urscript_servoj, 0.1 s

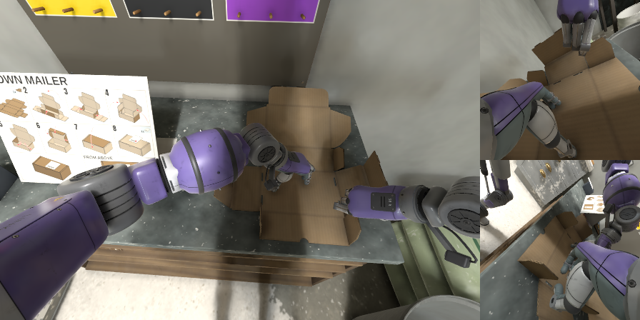R joints -9 80 -4 127 62 -31 -49, 348 -287 67, 39 -22 -90, 21 97 -14, 12, tips 18 28 106, 17 67 108, 7 43 74, -10 40 66. L joints 72 7 -78 76 57 -49 -13, 446 -154 17, 0 0 -100, -25 97 0, 83, tips 15 1 125, 21 -98 127, 5 -97 125, -12 -99 122. Torso joints 461. Base. Head -2 54. Camera 144 -2 558, 58 -2 -81, -3 -100 0
servoj([-0.1529, 1.3894, -0.0767, 2.2170, 1.0881, -0.5493, -0.8560]) # right
rq_move(222) # right
set_thumb([0.018, 0.028, 0.106]) # right
set_index([0.017, 0.067, 0.108]) # right
set_middle([0.007, 0.043, 0.074]) # right
set_ring([-0.010, 0.040, 0.066]) # right
servoj([1.2600, 0.1257, -1.3562, 1.3275, 1.0026, -0.8581, -0.2204]) # left
rq_move(34) # left
set_thumb([0.015, 0.001, 0.125]) # left
set_index([0.021, -0.098, 0.127]) # left
set_middle([0.005, -0.097, 0.125]) # left
set_ring([-0.012, -0.099, 0.122]) # left
set_torso([0.461])
set_base([0.000, 0.000, 0.0000])
set_head([-0.0287, 0.9470])

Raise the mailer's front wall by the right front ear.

servoj([-0.2670, 1.3902, -0.0176, 2.2351, 1.0245, -0.5123, -0.8195]) # right
rq_move(229) # right
set_thumb([0.018, 0.030, 0.106]) # right
set_index([0.018, 0.064, 0.107]) # right
set_ring([-0.010, 0.040, 0.065]) # right
servoj([1.2494, 0.1243, -1.3608, 1.3075, 1.0047, -0.8447, -0.2347]) # left
rq_move(75) # left
set_thumb([0.015, -0.005, 0.126]) # left
set_middle([0.004, -0.096, 0.125]) # left
set_base([0.000, 0.000, 0.0001])
